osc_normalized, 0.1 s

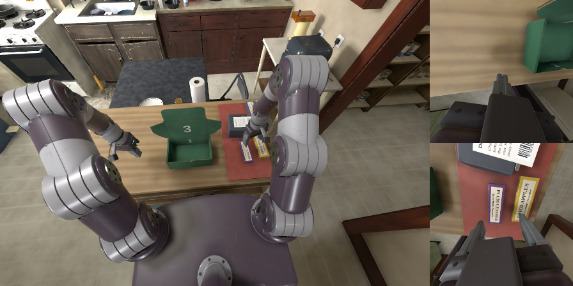R 433 -240 1033, 0 -3 -100, 32 -95 3, 76. L 404 312 1047, -1 -17 -98, -22 -96 17, 0. Base. Head -6 58. Camera 11 -6 1714, 53 -6 -85, -10 -99 0

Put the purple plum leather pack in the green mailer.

[-0.004, 0.029, -0.027, 0.010, 0.014, -0.125, -0.62, 0.000, 0.000, 0.000, 0.000, 0.000, 0.000, 0.89, 0.000, 0.000, 0.000, 0.000, 0.000]
